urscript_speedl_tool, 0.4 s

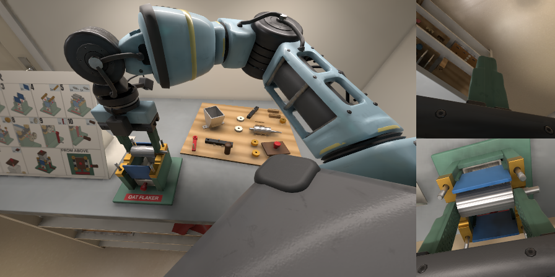R -169 266 245, 0 100 -1, 100 0 -5, 64. L -433 139 -141, 0 100 0, -89 0 -45, 0. Base. Head -42 44. Camera 386, 0 69 72, 100 0 0

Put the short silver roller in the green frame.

speedl(in_tool([0.001, 0.000, 0.014, 0.00, 0.00, 0.00]), a=5) # right
rq_move(131) # right
speedl(in_tool([0.000, 0.000, 0.000, 0.00, 0.00, 0.00]), a=5) # left
rq_move(255) # left
set_base([0.000, 0.000, 0.000])
set_head([0.00, 0.00])
